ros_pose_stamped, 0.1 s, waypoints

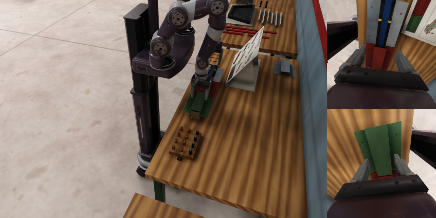R 257 -141 1012, 1 0 -100, -100 -1 -1, 68. L 257 140 1073, 0 0 -100, 100 -1 0, 85. Base. Camera 451 -1149 1855, -28 68 -68, 93 36 -2
right_pose: {position: {x: 0.2572, y: -0.1405, z: 1.0117}, orientation: {x: -0.709, y: 0.705, z: -0.006, w: 0.003}}
right_gripper: {position: 0.0678}
left_pose: {position: {x: 0.2571, y: 0.1404, z: 1.0734}, orientation: {x: -0.710, y: -0.704, z: 0.000, w: 0.000}}
left_gripper: {position: 0.0848}
base: {forward: 0.0000, left: 0.0000, turn_left: 0.000}

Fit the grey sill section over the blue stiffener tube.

right_pose: {position: {x: 0.2563, y: -0.1407, z: 1.0226}, orientation: {x: -0.704, y: 0.710, z: -0.001, w: 0.003}}
left_pose: {position: {x: 0.2560, y: 0.1410, z: 1.1073}, orientation: {x: -0.707, y: -0.707, z: -0.001, w: 0.001}}
base: {forward: 0.0004, left: -0.0002, turn_left: 0.000}
